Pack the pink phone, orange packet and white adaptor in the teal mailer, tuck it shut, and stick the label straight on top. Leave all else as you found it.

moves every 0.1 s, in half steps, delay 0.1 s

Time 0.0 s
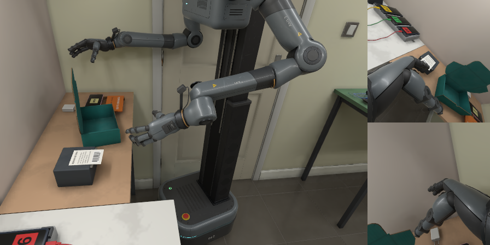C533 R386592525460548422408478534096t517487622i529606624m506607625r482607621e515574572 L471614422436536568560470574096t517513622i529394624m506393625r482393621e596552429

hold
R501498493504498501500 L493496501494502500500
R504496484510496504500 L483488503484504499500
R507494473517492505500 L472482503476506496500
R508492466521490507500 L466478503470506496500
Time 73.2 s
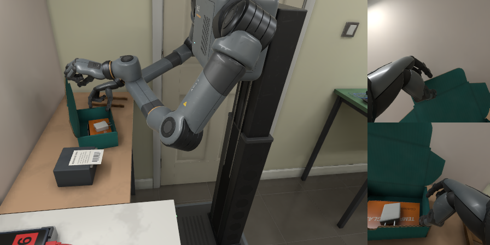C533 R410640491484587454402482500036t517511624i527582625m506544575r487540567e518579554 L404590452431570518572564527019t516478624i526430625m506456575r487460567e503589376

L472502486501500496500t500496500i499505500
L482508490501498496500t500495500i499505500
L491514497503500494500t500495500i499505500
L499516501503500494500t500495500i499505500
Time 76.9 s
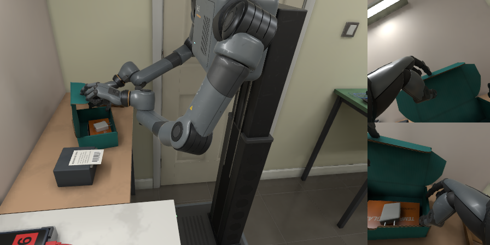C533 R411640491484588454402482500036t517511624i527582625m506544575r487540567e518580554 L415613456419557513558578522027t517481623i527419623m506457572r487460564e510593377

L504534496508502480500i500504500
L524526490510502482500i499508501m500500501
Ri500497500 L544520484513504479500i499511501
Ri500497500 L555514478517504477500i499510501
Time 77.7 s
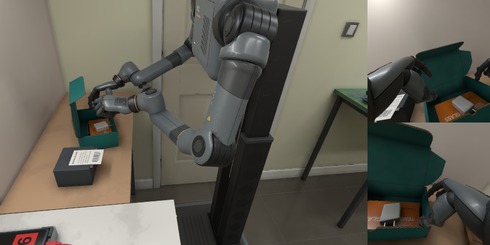C533 R411640491484588454402482500037t516510624i527582625m506544575r487540567e518580554 L429621447440575529580551533025t517483623i526426625m506457574r487460566e523594366

L495514431524496473500e524478450
L494514429525496474500e522476452
Rt498499500 L494512429525496474500e519474452
L492512431524496473500e514470452
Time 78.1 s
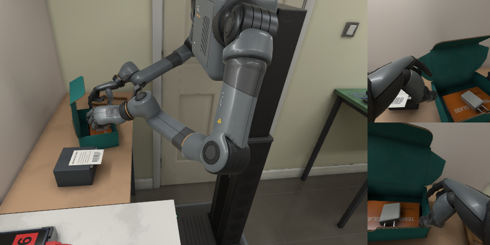C533 R410640491484588454402482500036t517510623i527581625m506544575r487540567e518580554 L429624432455579542586526543025t517482623i526425625m506457574r487460566e529590356

L492512434522494474500e509468453
L492510445520496480500
L494508458515496484500
Rt498499500i500497501 L497506477507498490500
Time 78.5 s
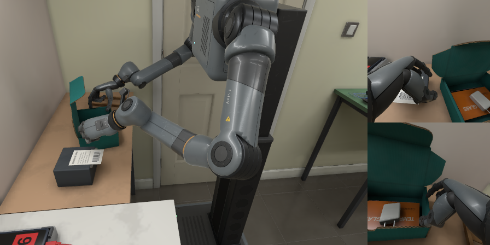C533 R411640491484588454402482500036t517510623i527581625m506544575r487540567e518580554 L428626420467578554588504548025t517482623i526425625m506457574r487460566e531583346

hold
hold
hold
R501518501 L470504493
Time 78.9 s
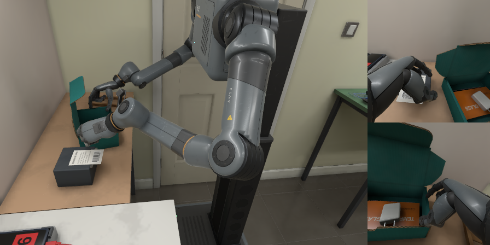C533 R411640491484587454402481500036t517511623i527581626m506544575r487540567e518580554 L428627418469578555588501548025t517482623i526425625m506457574r487460566e531582344

L445508488500498500500
R501520501t499499500i500497499 L442510502
L456510522500498500500e462510522
L482506533
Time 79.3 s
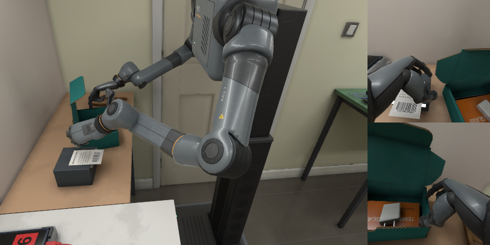C533 R410640491483587454402481500036t517510623i527581625m506544575r487540567e518580554 L419628418468578555587501549025t517483623i526425625m506457574r487460566e526583346

R504520501 L506502534500498500500
R504520501t498500500 L524502532501496501500
L533502532503494503500
L531504536504494501500
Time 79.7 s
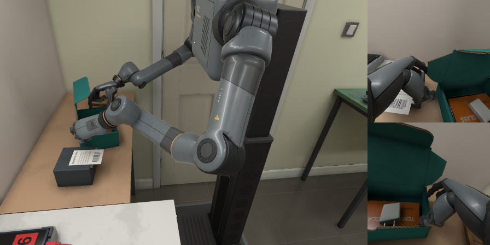C533 R410641491484588454402482499036t517511623i527582625m506544575r487540567e518580554 L421628424466577554586501551026t517483623i526424625m506457574r487460566e524586350

L525502544506494503500
Ri500498501 L516502547506492503500e509520531
L509504548504494501500i500502499
Rt500498500 L499502555504494501500m500500501
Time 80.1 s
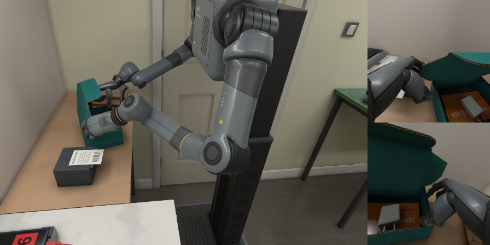C533 R410641492484588455402481500034t516512624i527582625m506544575r487540567e518580554 L426628432461574555583501556027t517483623i526421625m506457574r487460566e529590356

L491504558506496503500i499507499m500499502
Rt501497500 L481504557506496503500i499509499
Ri499494500 L475504548503496503500i499508500
Ri499492500 L479504538i499509500
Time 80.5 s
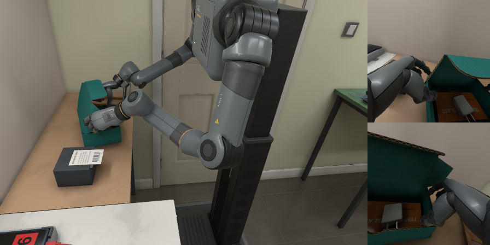C533 R411642492484588455402482500036t516511624i527583625m506544575r487540567e519580554 L425628442457571555579501561026t517483623i526424624m506456575r487460566e528595365

Rt501500500i500499500 L487502513i500501500m500500499
Ri500502500 L501500499497504494500i500497500
Rt500501500 L508500491494504492500
Ri500502500
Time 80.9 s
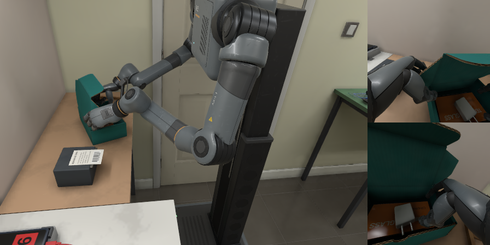C533 R411643492485588455401483499035t517510624i527580625m506544575r487540567e518580554 L423629445459573555580500560025t517483623i526427624m506456575r487460566e525596369

L500500497
hold
L499500501
Re514516483 L501500501
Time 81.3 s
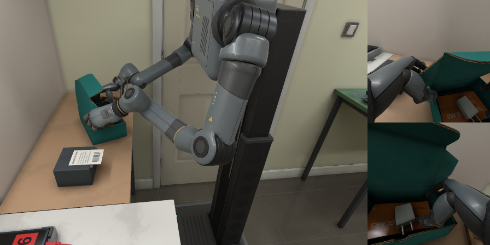C533 R411643492485588455401483499036t517511624i527581625m506544575r487540567e518580554 L423629444460574554580500560025t517482623i526425624m506456575r487460566e525595368

Re525530469
Re531536460
Re529536456
Re528536449
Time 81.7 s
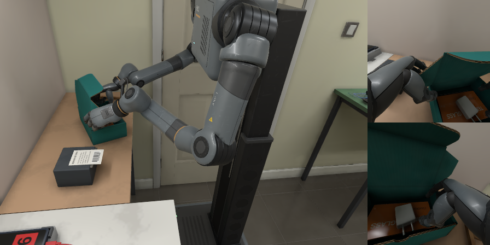C533 R411643491485588455401483499036t517511624i527581625m506544575r487540567e522585548 L423629445460574554580500560025t517482623i526425624m506456575r487460566e525595369

Re528534443
Re523532442
R503502500
hold
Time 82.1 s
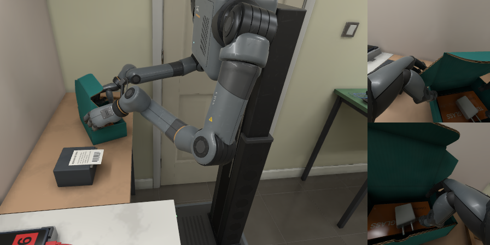C533 R411643491485588455401483499036t517511624i527581625m506544575r487540567e527592537 L423629445460574554580500560025t517482623i526425624m506456575r487460566e525595369

L500500500
hold
hold
R500486503t500498500i500503500
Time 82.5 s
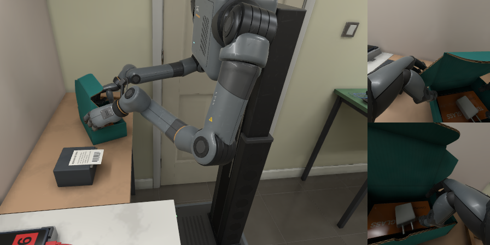C533 R411643491485588455401483499036t517511624i527581625m506544575r487540567e528593536 L423629445460574554580500560025t517482623i526425624m506456575r487460566e525595368

R499472507e501498504 L500500497
R496464513503500497500 L497500497
R495464517506502494500 L497500497
R489476523510502487500 L497500497
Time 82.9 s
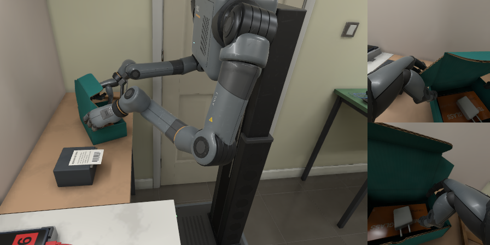C533 R411637493486589456401484499038t516509624i527584625m506544575r487540567e528592537 L423629444460574554580500560025t517482623i526425624m506456575r487460566e525595368

R486488528515504481500 L499500496
R483496531518504479500 L499500496
R485502530518504479500 L499500496
R488502524515504481500
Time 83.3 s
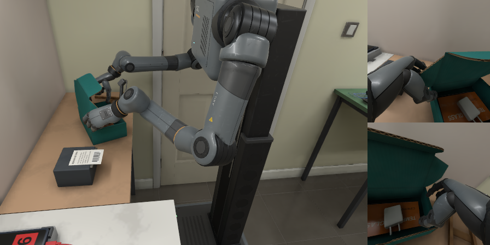C533 R408635500498594467400498501039t516509624i527584625m506544575r487540567e522591540 L423629443460574554580500560025t517482623i526425624m506456575r487460566e525595368

R493502518513502487500 L499500499
R496500510
hold
hold
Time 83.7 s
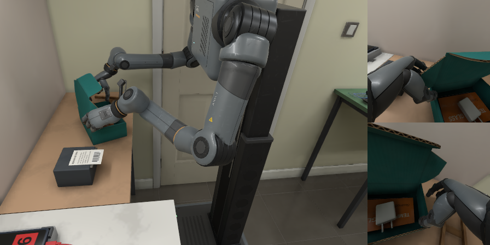C533 R407636503505596473400506503039t516509624i527584625m506544575r487540567e516590541 L422629443460574554580500560025t517482623i526425624m506456575r487460566e524595368

hold
hold
hold
L503498500
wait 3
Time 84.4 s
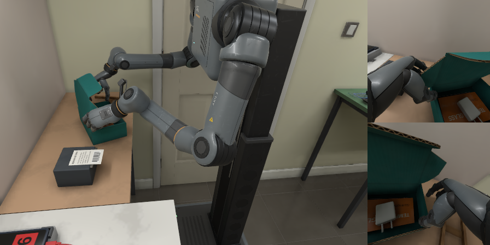C533 R407636503504596473400505503039t516509624i527584625m506544575r487540567e516590541 L423629443460574554580500560025t517482623i526425624m506456575r487460566e525595368

R499510501500498500500
R497520503500496500500 L497502497
R499526501 L496504496
R499528499 L494504494
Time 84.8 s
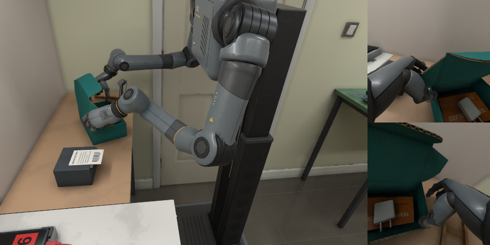C533 R406638504505596473400505501039t516509624i527584625m506544575r487540567e515590541 L422629443460574554580500560025t517482623i526425624m506456575r487460566e525595368

R504524493 L491502489500502500500
R508518489500502500500 L490502482500506500500
R514510483500506500500 L488500477500508500500
R515504479500508500500 L488500472500508500500
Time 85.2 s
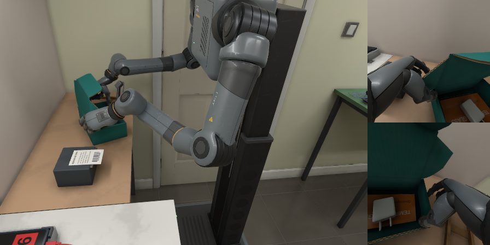C533 R407643502505596473400505502039t516509624i527584625m506544575r487540567e516591540 L420630440462574555582500557025t517482623i526425624m506456575r487460566e524594366

R517500477500508500500 L486500469500508500500
R517500477499506499500i500499499 L486500469500508500500e491482466
R517500477500506500500 L487500470500510500500
R517502480500508500500 L487498473500510500500
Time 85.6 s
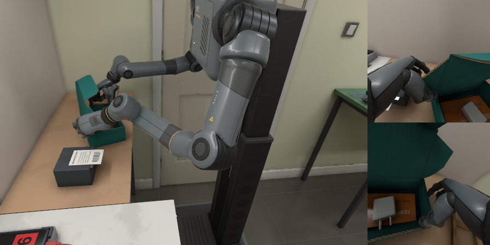C533 R411643498503596473400506507039t516509624i527584625m506544575r487540567e519593536 L418630434465574557585500552025t517483623i526425624m506456575r487460566e523591360

R514500483 L490498476500506500500
R510498487500504500500 L493500482500504500500
R506500494
Ri500500501
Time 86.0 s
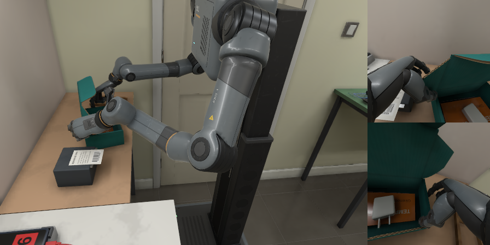C533 R413643494502596473401505512039t516509624i527584624m506544575r487540567e522595533 L416630429468574559588500548025t517483623i526425624m506456575r487460566e522588355

R500500500
L500498500
L503498500
L517496494499498499500
Rt500502500i500498500 L535494490496496499500
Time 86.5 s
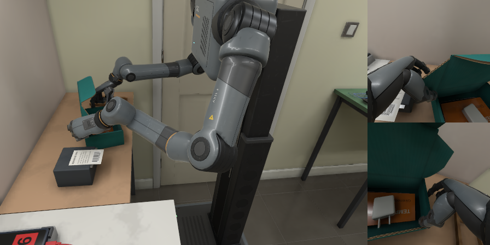C533 R413643494502596473401506512039t517509624i527584625m506544575r487540567e523595533 L416630429468574559588500548025t517483623i526425624m506456575r487460566e522588355

Rt501506500i500494500m500500498r500500498 L548492491494494497500
Rt500499500i500500499m500499500r500500499 L552494495494492497500e535500490
Rt500498500m500500501r500500501 L547496509499492499500
Ri501504500m500500501r500500501 L537500522501494501500
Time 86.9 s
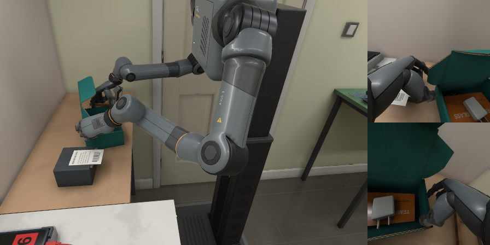C533 R413643494502596473401506511034t517512624i527581625m506544574r487540566e523595533 L425628427467577555585500552025t517483623i526425624m506456575r487460566e528588353

Ri500502500 L527500532503494503500
L520500539503494503500
Ri500499500 L515502542504494501500
L509502545506494503500i500500501e500518534
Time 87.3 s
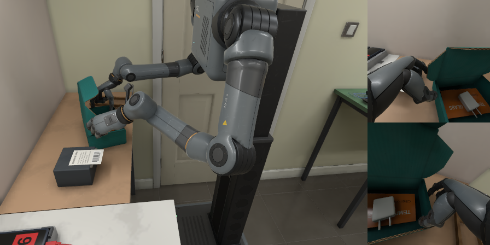C533 R413643494502596473401506511039t517509624i527585625m506544575r487540567e523595533 L431628433463575554583501556026t517483623i526425625m506456575r487460566e533592358

L500502545504494504500e493516535
L493500544504494504500e488516538
L485502541504494501500i500502500
Ri500497500 L479502538504494501500
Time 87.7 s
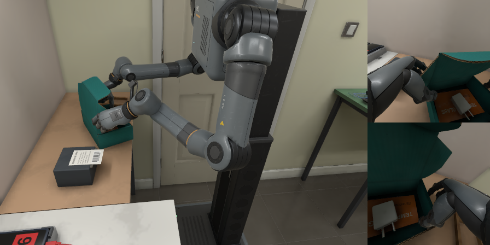C533 R413643494502596473401505512040t517509624i527586625m506544575r487540567e523595533 L432628442458573555580501560026t517483623i526423626m506456574r487460566e532595365

L478502534504496501500i500504499m500501501
Ri499493501 L480502528t500496500i499508499
Ri499492501 L487502519503500500500t501487498i499518497m500501500r500500498
Ri499491501 Lt502475495i498529494m500500497r500500497
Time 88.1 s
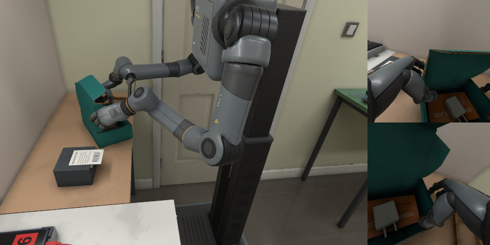C533 R413643495502596473401505513041t517509624i527589625m506544575r487540567e523595532 L428628448455571554577501564029t517483623i527419625m506456573r487460566e529597372

Ri499491500 Lt502472492i497533490m500500497
Ri499491500 Lt501482496i498528493m500500497r500500497
Lt499496500i498522495m500500497r500500497
L500502508t498505502i499516497m500500497
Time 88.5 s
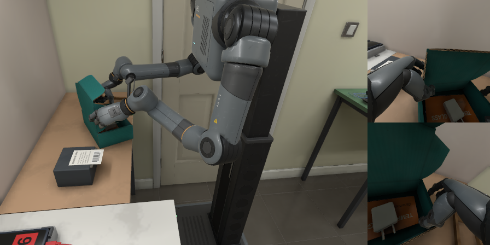C533 R413643495502596473401505513039t517509624i527584625m506544575r487540567e523595532 L427628448453570554576501565012t519467620i526421625m506456570r487460563e529598373

L503504497t498507502i499512498m500500497r500500497
L504504484t499506502i500510499m500500497
L501504473497506500500t499504501i499507499m500500497r500499498
L495506465494506500500m500500499e497486466
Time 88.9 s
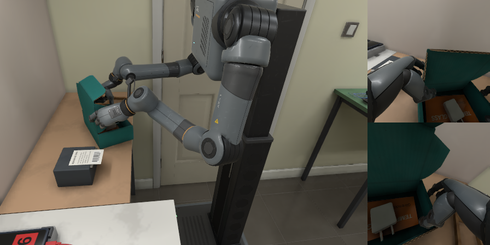C533 R413643495502596473401505512037t517509624i527581625m506544575r487540567e523595532 L428628447454570554577500564023t517478623i526421625m506456567r487460559e530597372

Ri500500499 L487504462492508500500i500506500m500500501r500499500
Ri500504500 L477502463489508500500t500497500i499507500
Ri500505500 L473500465487508502500t500494499i499510499r500499500
L473500465487508502500i500508499m500500499r500499499
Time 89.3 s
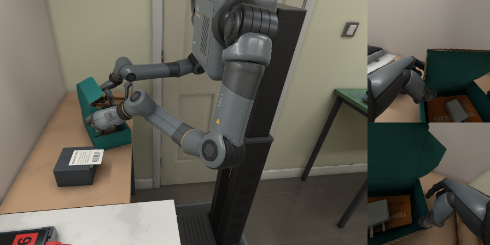C533 R413643494502596473401506512037t517509624i527580625m506544575r487540567e523595532 L425628440456573553580505560025t516481623i526423625m506456566r487459559e529595365

Ri500502500 L474500466487510502500t500496500
L474498469489510503500t500500501i500501500m500501500r500500501
Ri500501500 L477496472489508503500t500507501i500495500m500499507r500501507
L487494473489504503500t501508501
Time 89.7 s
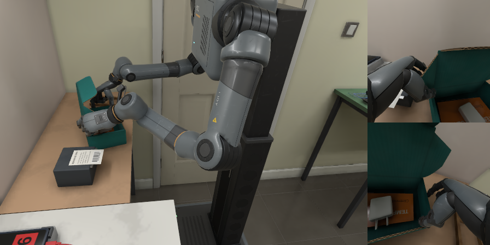C533 R413643494502596473401506511038t517509624i527583625m506544575r487540567e523595533 L420628433458576549583511554016t516476623i526430624m506456566r487458558e525592360

L500494477489500506500t501508500m500500506r500501505
L506498489493500504500m500501504r500501503e503496489
hold
Lt500499500
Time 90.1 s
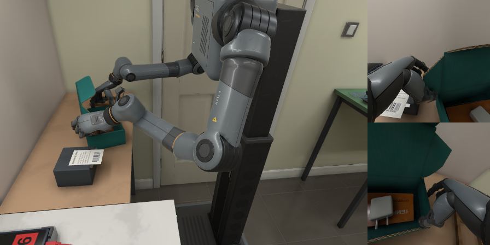C533 R413643494502596473401506511039t517509624i527584625m506544575r487540567e523595533 L419628428456578544584518551028t517485624i526425624m506456574r487459565e525590357

L500500500500500500500t500498500
L511496491493498504500t500497500
L529492478486496509500
L546492470478494514500t499498500
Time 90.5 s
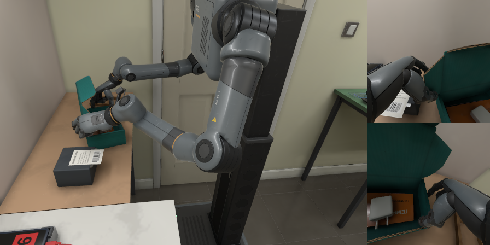C533 R413643494502596473401506511039t517509624i527584625m506544575r487540567e523595533 L419627428455579542584520551027t517484623i526425624m506456575r487460567e526590357

L552490467472492517500
L541494478470492519500
L525500491469492520500e509504506
L513504501468492519500
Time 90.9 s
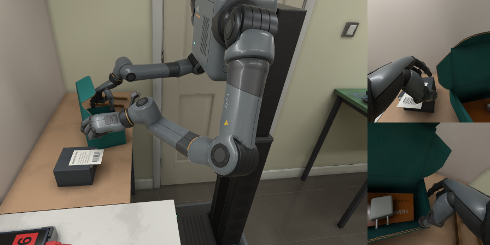C533 R414643494502596473401505511039t517509624i527584625m506544575r487540567e523595533 L429626421444579525577539550025t517482623i526425624m506456575r487460567e534590355

L507504507468492519500
L507506510469492520500
L507506510469490520500t500501500
L507506510468490519500
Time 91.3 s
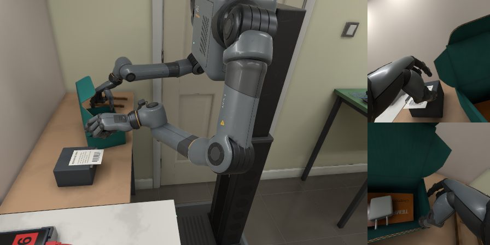C533 R413643494502596473401506511039t517509624i527584625m506544575r487540567e523595533 L430626421432573503567561543025t517482623i526425624m506456575r487460567e533592359

L506506508469492517500
L504506507470492519500
L506508506470492519500
L506508506473494516500
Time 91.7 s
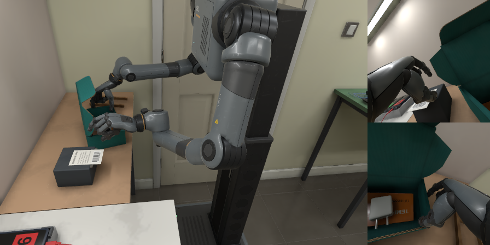C533 R413643494502596473401506511039t517509624i527584625m506544575r487540567e523595533 L431627422422560483554578531026t516483623i526425624m506456575r487460567e529595366

L504504504480494512500
L503502503489496506500
hold
L500500500
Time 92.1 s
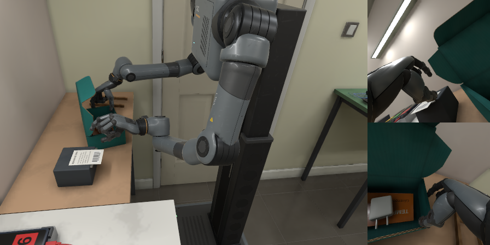C533 R413643494502596473401506511039t517509624i527584625m506544575r487540567e523595533 L432628423418549471545587521026t516483623i526425624m506456575r487460567e527596370

hold
hold
L494500506
L489500514
L489498523
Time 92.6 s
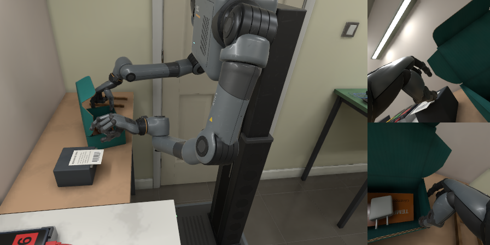C533 R413643494502596473401506511039t517509624i527584625m506544575r487540567e523595533 L432628424418550471545587520026t516483623i526425624m506456575r487460567e527596370

L493498527
L499500533i500500501
L505500535
L506500537500502500500
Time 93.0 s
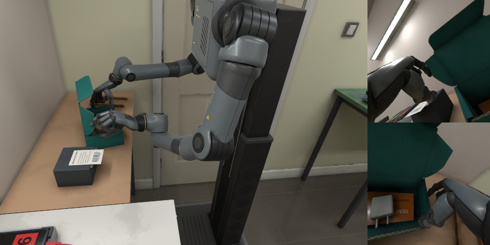C533 R413643494502596473401506512039t517509624i527584625m506544575r487540567e523595533 L431628430418549471545587521026t516483623i526425625m506456575r487460567e525597375

L505500535
L500500537
L496500535
L493500535
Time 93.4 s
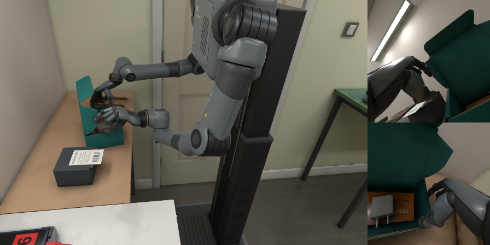C533 R413643494502596473401506512039t517509624i527584625m506544575r487540567e523595533 L431628437418549471545587520026t516483623i526425625m506456575r487460567e524598381

L488500535
L482498533
L480500528i500500499
Ri500499500 L480500523
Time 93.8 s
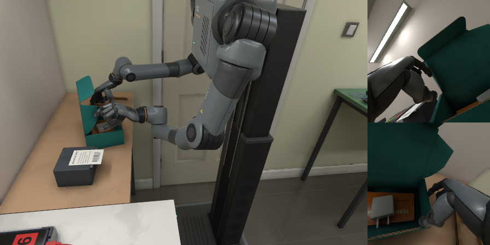C533 R413643494502596473401506512039t517509624i527585625m506544575r487540567e523595533 L428628444418549471545587520025t516483623i526425625m506456575r487460567e521599388

L482500516
L489500509i500499500
L496500501
Li500499500
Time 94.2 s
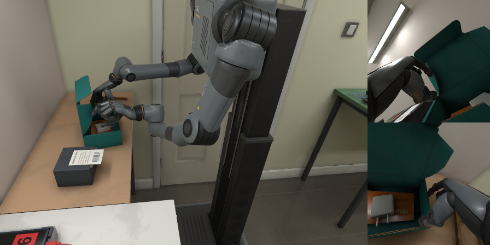C533 R413643494502596473401506512038t517509624i527584625m506544575r487540567e523595532 L425628447418549471545587520025t516483623i526426624m506456575r487460567e518598392

Rt499499500
Ri500499500 Lt500501500i500497501
L494500500500502500500t500507500i501490501
L487498499500506500500t500509500i501487500
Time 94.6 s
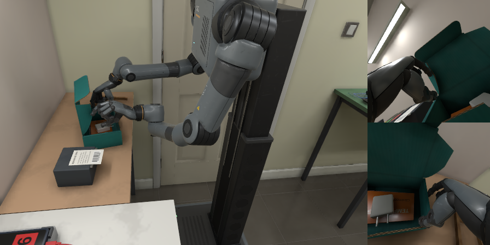C533 R413643494502596473401506512039t517509624i527584625m506544575r487540567e523595532 L425628447418549471545587520027t516483623i526424625m506456575r487460567e518598392

Rt499499500 L482498499500508500500i501488499
L480498497500508500500i501492499
Rt499498500 L484498496500506500500
L493498496500504500500i500498500
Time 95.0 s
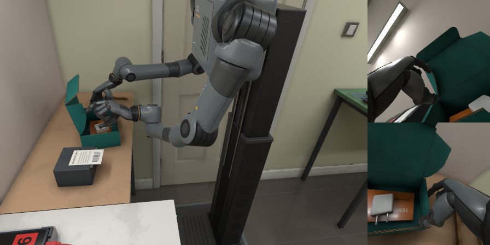C533 R413643494502596473401506512039t517509624i527584625m506544575r487540567e523595532 L421627447417549476546587518041t516492623i527412624m506456575r487460567e516597390

L507500493e498498484
L521500484i500501501
L531500477501498499500i500502501
Rt498499500 L538502473504498496500i500503501
